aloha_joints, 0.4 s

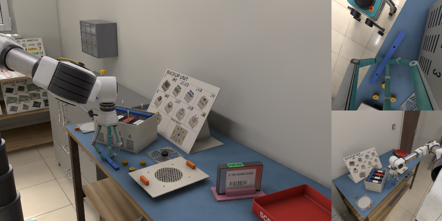R joints 70 65 -100 130 66 -76 68, 399 -258 831, -5 0 -100, 100 2 -5, 10, tips 0 -18 199, 5 6 197, -6 6 197. Torso joints 419. Base. Camera -35 -1371 1463, 50 79 -35, 85 -53 1
[1.216, 1.127, -1.737, 2.262, 1.161, -1.323, 1.180, 0.06, 0.000, -0.018, 0.199, 0.005, 0.006, 0.197, -0.006, 0.006, 0.197, 0.419, 0.000, 0.000, 0.000]

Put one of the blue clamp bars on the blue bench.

[1.214, 1.127, -1.738, 2.261, 1.158, -1.320, 1.180, 0.04, 0.000, -0.015, 0.197, 0.009, 0.005, 0.197, -0.010, 0.005, 0.197, 0.419, 0.000, 0.000, 0.000]
